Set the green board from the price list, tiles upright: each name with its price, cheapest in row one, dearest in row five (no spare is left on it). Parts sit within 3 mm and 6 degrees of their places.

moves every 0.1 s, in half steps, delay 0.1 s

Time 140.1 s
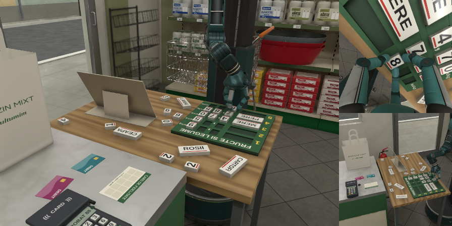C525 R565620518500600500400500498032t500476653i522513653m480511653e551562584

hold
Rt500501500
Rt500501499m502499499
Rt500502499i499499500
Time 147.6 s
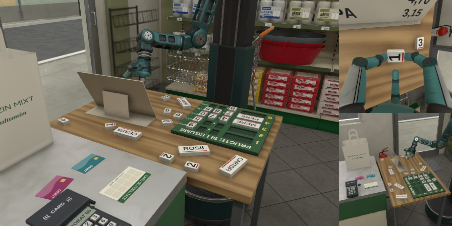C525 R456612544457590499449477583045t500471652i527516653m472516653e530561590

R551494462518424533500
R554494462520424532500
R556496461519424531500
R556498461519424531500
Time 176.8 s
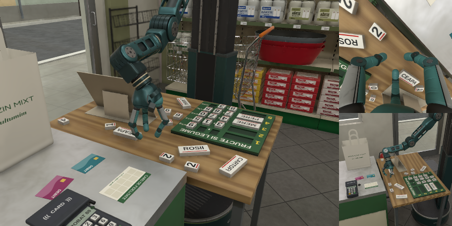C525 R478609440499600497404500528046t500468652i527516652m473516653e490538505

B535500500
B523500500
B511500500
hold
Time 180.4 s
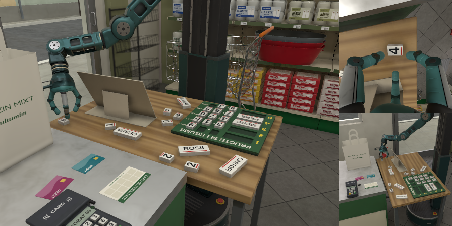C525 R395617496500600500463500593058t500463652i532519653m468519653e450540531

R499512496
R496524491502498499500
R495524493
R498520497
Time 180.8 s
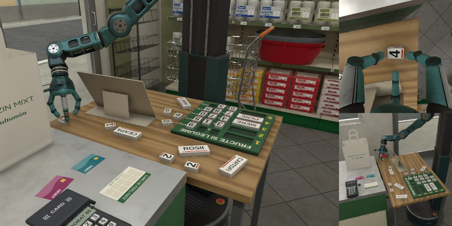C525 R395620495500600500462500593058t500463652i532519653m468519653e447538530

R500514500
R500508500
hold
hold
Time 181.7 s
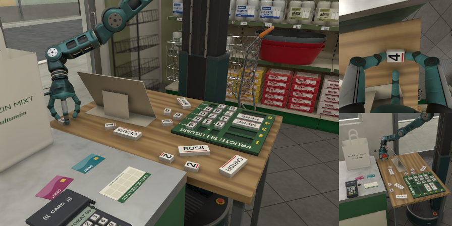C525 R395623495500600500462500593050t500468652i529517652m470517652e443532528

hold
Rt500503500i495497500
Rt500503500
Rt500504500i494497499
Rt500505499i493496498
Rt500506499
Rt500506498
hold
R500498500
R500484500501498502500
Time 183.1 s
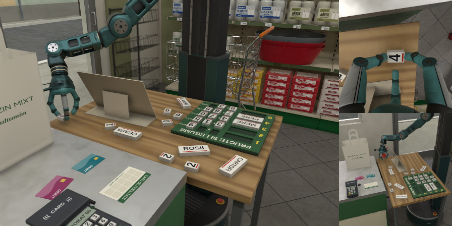C525 R395617494497600500453499588046t500471653i527516653m471516653e449539529

R534474454501420526500
R545482449502418528500
R554488448502420528500
R561494448502422528500
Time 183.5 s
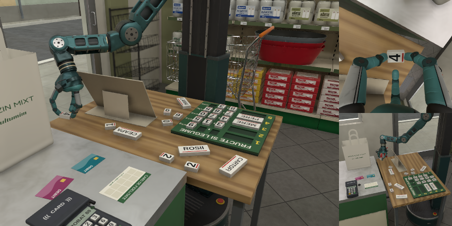C525 R402612485479598494414485549046t500471653i527516653m471516653e459546525

R563496446501420529500
R567498446502420528500
R570500446502422528500
R571500448501424526500
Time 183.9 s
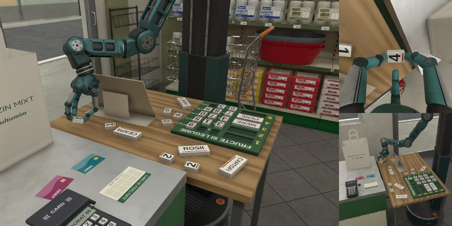C525 R415610473467592479407465494046t500471653i527516653m471516653e472553523

R575500450503424525500
R577500453506422523500
R578500455507422520500
R579500457508422519500
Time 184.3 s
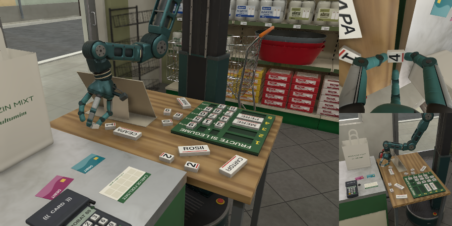C525 R431610462467586462433450445046t500471653i527516653m471516653e483557523

R582498460508422519500
R584498463511422516500
R588500468513422515500
R590500476515422514500
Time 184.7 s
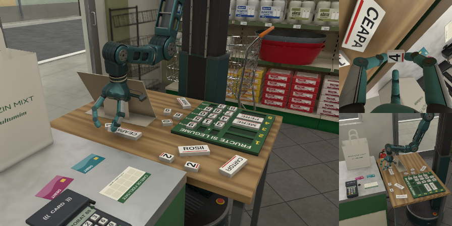C525 R449610453481586452481449416046t500471653i527516653m471516653e491559522

R593502484516422513500
R597502493518424512500
R599500502516426513500
R601500512516428513500
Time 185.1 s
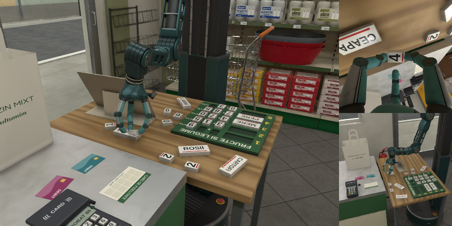C525 R470610449499591458536461415046t500471653i527516653m471516653e498560521

R601502522515428511500
R604502530514428512500
R602502534514428512500
R598500536512428511500
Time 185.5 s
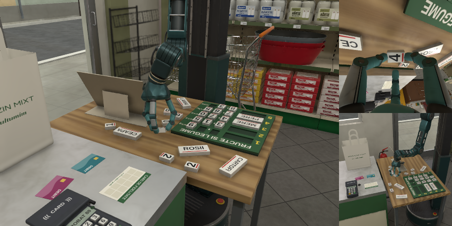C525 R492611454509595471578475443046t500471653i527516653m471516653e505561526

R598500539511426512500
R595502541511426512500
R592504541512426514500
R585508538510424515500
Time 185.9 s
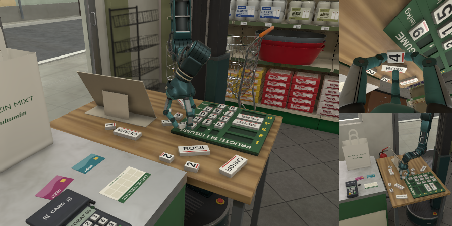C525 R513611463512598486599487491046t500471653i527516653m471516653e510563533

R578512538509426516500
R558512530509438516500
R538512520508454511500
R521514510505474507500
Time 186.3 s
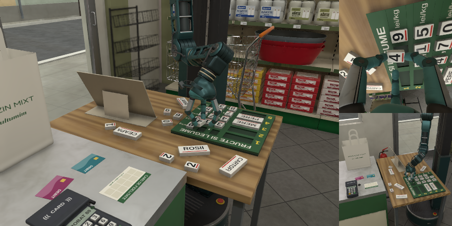C525 R529613471503600497591498541046t500471653i527516653m471516653e512564538

R507516503501490502500
R500512500
R498506501
R498502501500500500500
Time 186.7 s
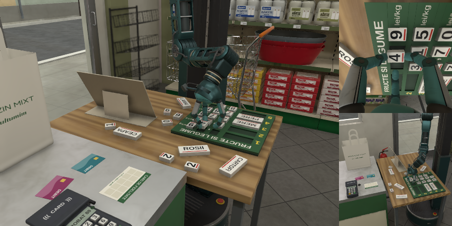C525 R532616472501600500585500552046t500471653i527516653m471516653e513564538

hold
hold
R500500503500502500500
R497498507500504500500
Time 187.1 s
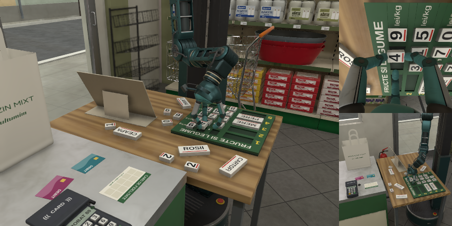C525 R531616472500600500585500552046t500471653i527516653m471516653e513564538

R497500510
R499502506500502500500
hold
hold
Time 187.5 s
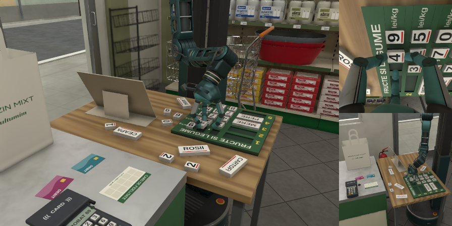C525 R531617473500600500586500551046t500471653i527516653m471516653e512564539

R500506500
R500514503501500502500
R500518503
R498514501
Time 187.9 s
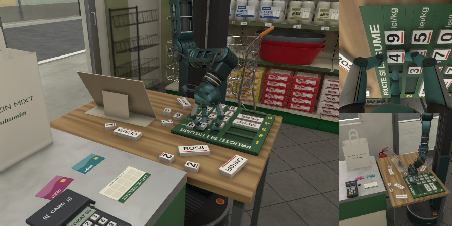C525 R531619474500600500586500551046t500471653i527516653m471516653e512564539

R500510500
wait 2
Rt500500499i498499499
Ri497498498
Ri496498498
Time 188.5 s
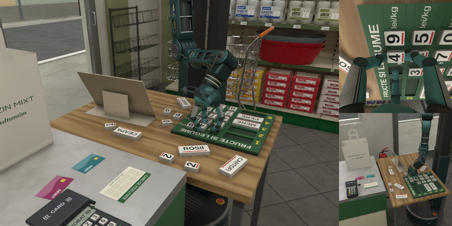C525 R531620474500600500586500551046t500470653i527516653m471516653e512564539

hold
Rt500501500i499500500
R499502498t500501500i501501501
Rt500499500i502501501m499501500
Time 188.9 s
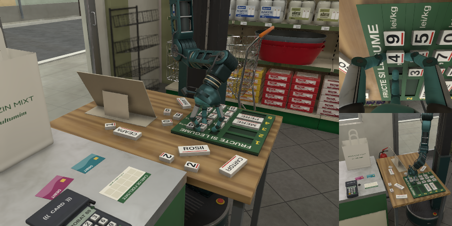C525 R531620474500600500586500551047t500469652i526515652m471516653e512564539

Rt500498500i502501500m498501500
Rt500497500i503502500m497502500
Rt500497500i504503500m497502500
Rt500497500i505503501m499501500
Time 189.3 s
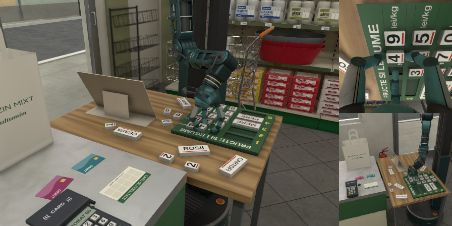C525 R531620473500600500586500551050t500467652i528516652m470517653e512564539

Ri505503501
Ri506503501
hold
Ri506504501
R500498500t500501500
R500494500i507504502
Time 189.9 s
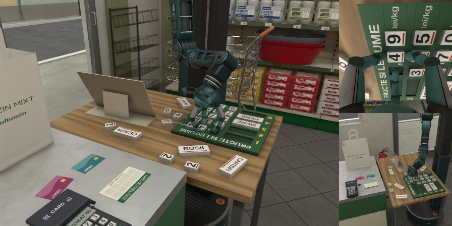C525 R531620473500600500586500551055t500464652i530517652m468518653e512564539

R500488500
R498484497
R494482492
R494480487500496500500
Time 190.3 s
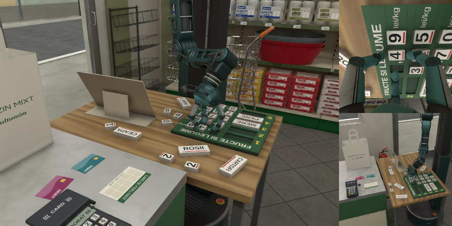C525 R530618473500600500586500551058t500465652i534520654m468518653e512564539

R495482482500488497500t500499500i498499499
R493488459500474497500i496498499
R486494432502462499500
R483498409502454499500i497498499
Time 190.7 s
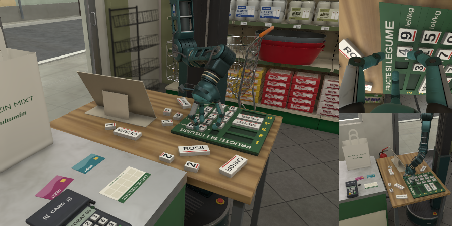C525 R529614466501600501579499562057t500464652i533519653m468518653e513563536

R480500402499450498500
R482500408497452500500
R485502423496456501500
R490506451494468502500
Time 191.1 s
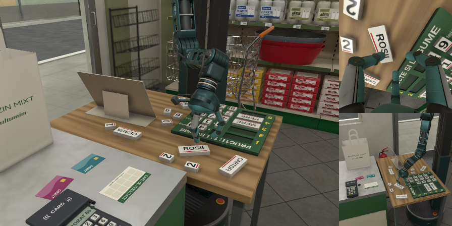C525 R525615446501600502552498585056t500464652i531518652m468518653e514561525

R496510476496480501500
R500512493
R500508497498498501500
hold
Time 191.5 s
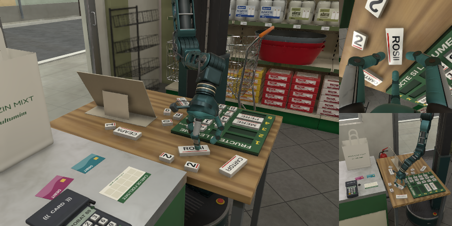C525 R524617441500600500541500591056t500464652i531518652m468518653e514560521

hold
hold
R501512502500498500500
R503522500
R502524499
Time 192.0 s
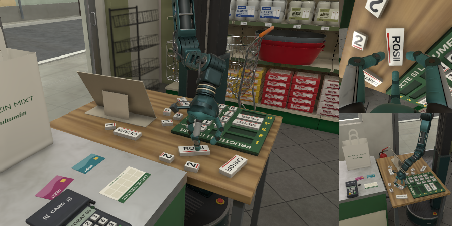C525 R524618441500600500541500591056t500464652i531518652m468518653e514560521

R500520497
R500514500
R500508500
hold
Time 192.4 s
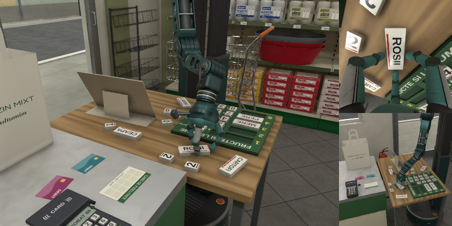C525 R524622441500600500540500592056t500464652i531518652m468518653e514560521

hold
hold
Rt500507500i496498500m505497500
hold
Rt500505500i496498500
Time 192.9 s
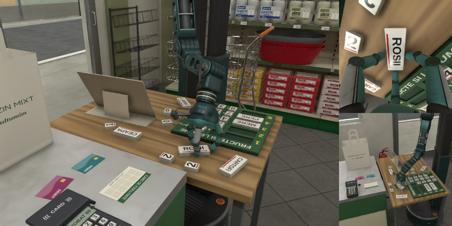C525 R524623441500600500540500592053t500466652i530518652m469518653e514560521

Rt500502500i496498500
Rt500502499m502499499
Rt500503499i496498500m503498499
Rt500504499i495497500
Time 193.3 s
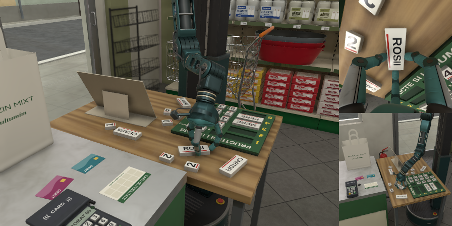C525 R524622441500600500540500592046t500470653i528516653m472516653e514560521

Rt500505499i495497499m504498499
Ri493496498m505497499
Rt500506499
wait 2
R500482500500502497500
R502464503499508496500
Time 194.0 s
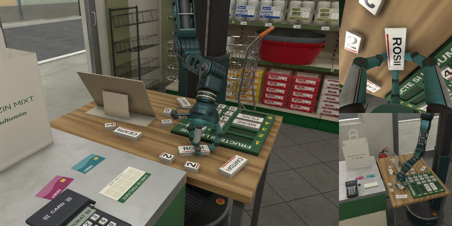C525 R524622441500600500540500592045t500471653i527516653m473516653e514560521

R511452512497532485500
R519450523495556472500
R528452534495570465500
R535458544495574462500
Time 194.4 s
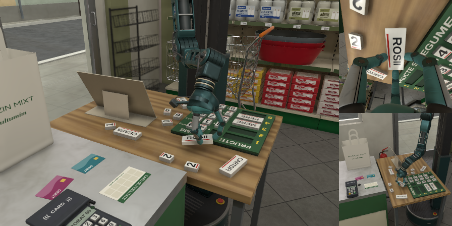C525 R528612444514599495564495576045t500471653i527516653m473516653e514560523

R543468551496576459500
R545476554498574455500
R547482557501574456500
R550488560504574453500
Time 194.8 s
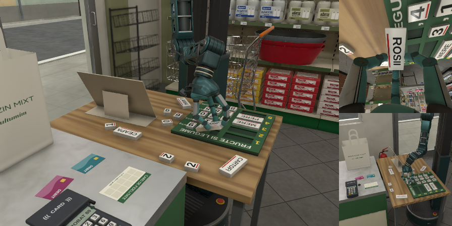C525 R537605455536590478590472532045t500471653i527516653m473516653e512563533

R552494564507572454500
R553496565511572456500
R554500567515572458500
R555504569517572459500
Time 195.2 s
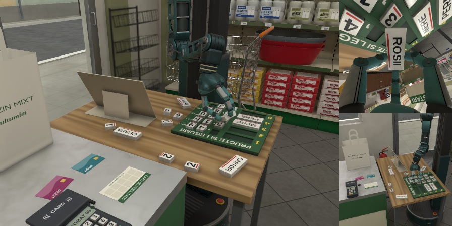C525 R549603468546578458580443482045t500471653i527516653m473516653e508564545

R555508571521570461500
R555510571526570464500
R555512571530572467500
R554512570533572470500
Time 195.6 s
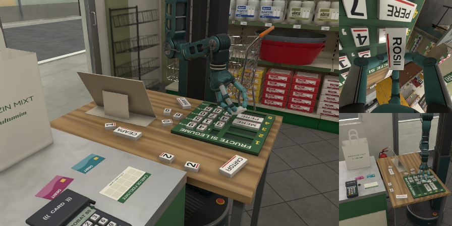C525 R560605483541574447541433438045t500471653i527516653m473516653e503564553

R550512565538570474500
R548512562543572477500
R545512557545572481500
R543512551546572485500
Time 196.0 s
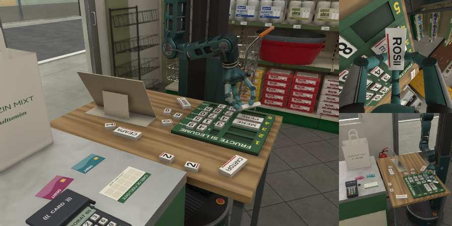C525 R570608497526583450490451414045t500471653i527516653m473516653e502564552

R538512544549574490500
R532512539551574493500
R526516533552572498500
R520518525550568502500
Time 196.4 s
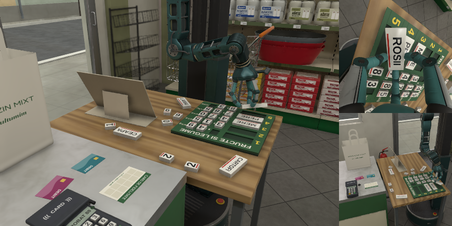C525 R577611507509596473441483421045t500471653i527516653m473516653e507564548

R516514516542558505500
R509512509531544505500
R503514505517526503500t500496500i502501500m498501500
R500514503507510500500t500495501m496502501
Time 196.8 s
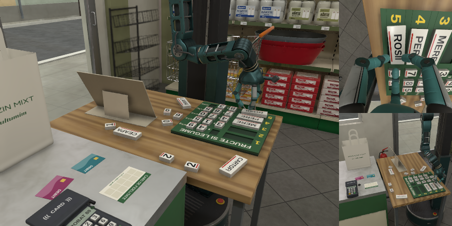C525 R579614511500600498415499447034t500476652i521512652m477513652e513564544

R498510501
R500506500
hold
hold
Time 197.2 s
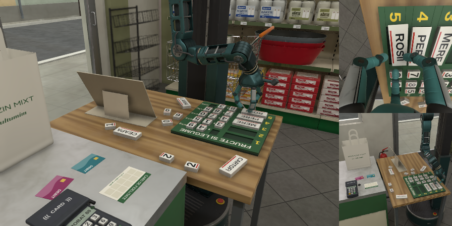C525 R579616511500600500414500449043t500471653i525514652m473515653e513564543

hold
R497486500501498502500t500494500i505503500m497502500
R492472499506494501500t500491500i508505500m494504500
R478474496517486500500
R468486496526482502500
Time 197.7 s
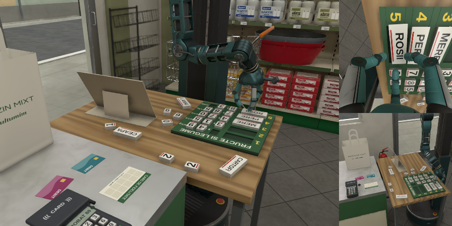C525 R579613511500600502415501447051t500466653i529517652m471517653e513564543

R475500496521488502500
R489508498511494502500
R498510501
R500506500
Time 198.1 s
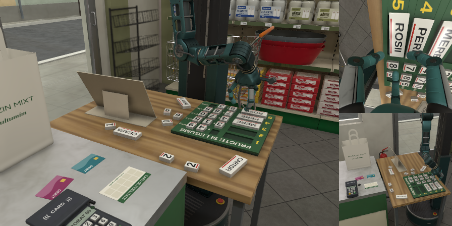C525 R574612511498599515420508440060t500462653i533519652m467519653e515563539

R500502500
hold
hold
R500502500
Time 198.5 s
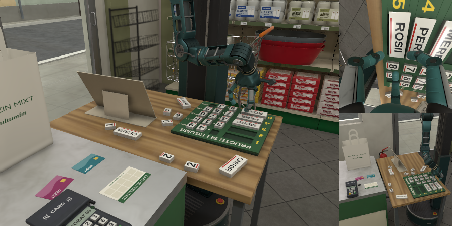C525 R574613511498599516421508440060t500462653i533519652m467519653e515563539

R500504500
R498510501
R500516500
R500514500
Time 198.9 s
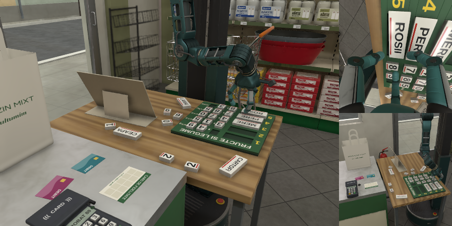C525 R574615511498599516421508440060t500462653i533519652m467519653e515563539

R500508500
R502504503
R505502507
R505500511
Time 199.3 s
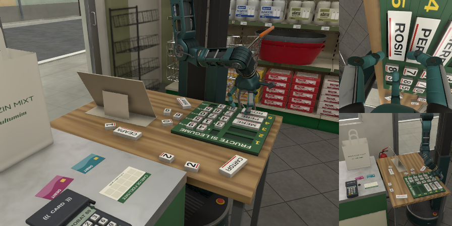C525 R574617511498599516421508440060t500462653i533519652m467519653e515563539

R505498511
R505500511
R504500509
R501498504
